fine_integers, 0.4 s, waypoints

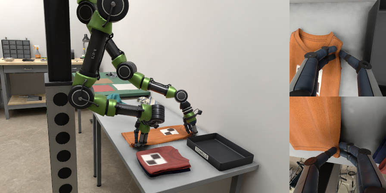R 244 -151 829, -17 23 -96, 3 -97 -23, 5, tips 0 -11 144, 12 11 145, -12 11 145. L 595 -142 832, 34 15 -93, 0 -99 -16, 6, tips 0 12 144, 12 -11 146, -12 -11 145. Base. Camera -172 -1111 1372, 41 87 -27, 91 -41 5
24353,-15107,82875,-28975,-718,2417,454,0,-1057,14388,1152,1091,14548,-1151,1122,14509,59532,-14207,83172,-29354,442,-5208,582,0,1160,14400,1151,-1121,14553,-1151,-1143,14541,0,0,0

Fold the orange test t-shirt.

24320,-15618,82946,-29530,-654,2538,2550,0,-2195,14540,1152,2113,14710,-1152,2056,14668,59563,-14661,83295,-29818,277,-5567,2650,0,2239,14532,1151,-2111,14610,-1152,-2148,14634,-10,6,1
